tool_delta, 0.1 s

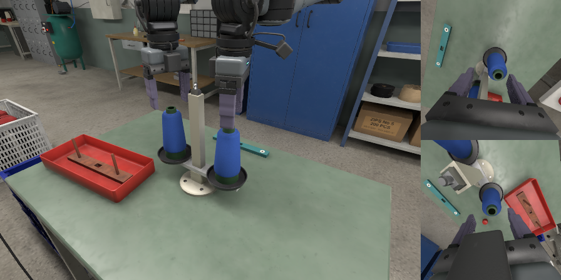R -102 206 530, 0 100 0, -82 0 -57, 74. L 44 204 439, 0 100 -1, -29 -1 -96, 74. Base. Camera 1171, 0 52 85, 100 1 0

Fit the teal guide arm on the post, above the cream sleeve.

R456483496500499500478 L508447497501501509472 B500500500
